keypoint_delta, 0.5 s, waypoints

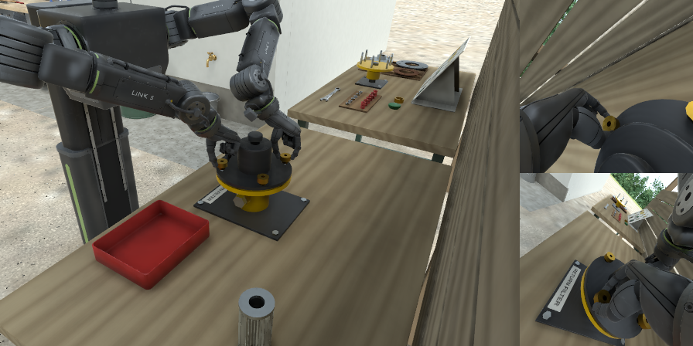R -76 431 773, -1 100 0, 68 0 73, 12, tips 15 23 104, 13 56 105, 5 38 53, -8 36 47, -18 35 43. L 82 431 814, 0 100 0, -100 0 2, 12, tips 12 -23 104, 13 -57 105, 6 -38 53, -9 -35 47, -18 -35 43. Base. Camera 572, 2 51 86, 100 -4 0

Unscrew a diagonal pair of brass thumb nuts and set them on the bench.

R501502499485500514515501484t500497500i500503500m500500500r500499501l500500500 L500501498501501522499501479t500504500i500496500m500500500r500500500l500500500 B500500500
